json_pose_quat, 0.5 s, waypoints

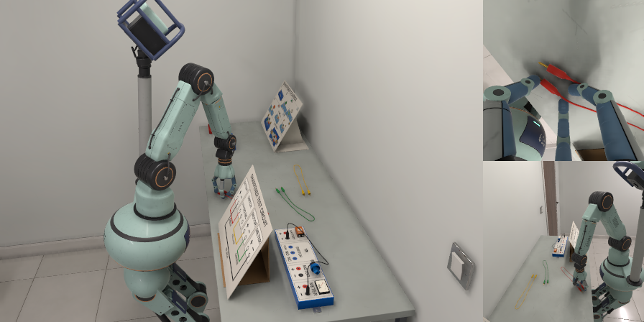R 239 198 17, -9 -9 -99, 65 -76 1, 40, tips 0 -49 147, 15 9 147, -15 9 147. Base. Camera 150 -1453 1054, 9 88 -47, 99 -13 -4
{"arm": {"position": [0.239, 0.198, 0.017], "rotation": [0.025, 0.937, 0.345, -0.055], "gripper": 0.040, "thumb": [0.000, -0.049, 0.147], "index": [0.015, 0.009, 0.147], "middle": [-0.015, 0.009, 0.147]}, "base": [0.000, 0.000, 0.000]}

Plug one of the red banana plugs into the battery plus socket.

{"arm": {"position": [0.239, 0.199, 0.017], "rotation": [0.026, 0.937, 0.345, -0.055], "gripper": 0.041, "thumb": [0.000, -0.053, 0.147], "middle": [-0.014, 0.009, 0.147]}, "base": [0.000, 0.001, 0.000]}
